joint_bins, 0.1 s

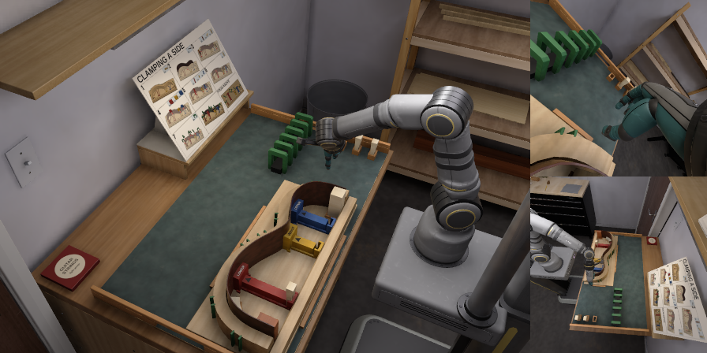R joints -22 12 -28 119 -40 54 110, 412 -129 150, -1 0 -100, 0 -100 0, 24, tips 12 14 104, 13 65 105, 5 36 63. Torso joints 591. Base. Camera 125 910 1105, 31 -65 -69, -90 -44 1

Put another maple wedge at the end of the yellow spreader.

138 134 124 125 129 117 118 77 128 128 128 128 128 128 128 128 128 128 128 128 128
